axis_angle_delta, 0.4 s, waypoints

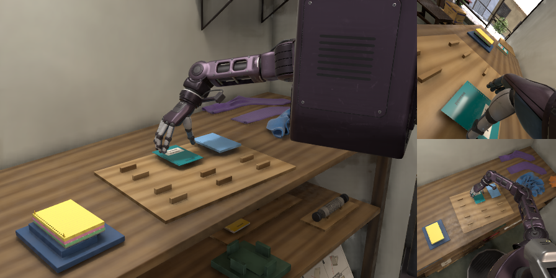R 533 -296 53, -1 3 -100, 36 93 3, 81, tips 12 -10 103, 18 89 104, 4 89 105, -10 90 102, -23 87 86. Base. Camera -64 638 484, 45 -82 -35, -88 -47 0

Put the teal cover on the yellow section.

position: 0.0 0.1 -0.5; thumb: 0.0 0.0 0.0; index: 0.0 0.0 0.0; middle: 0.0 0.0 0.0; ring: 0.0 0.0 0.0; little: 0.0 0.0 0.0
base: 0.0 0.0 0.0
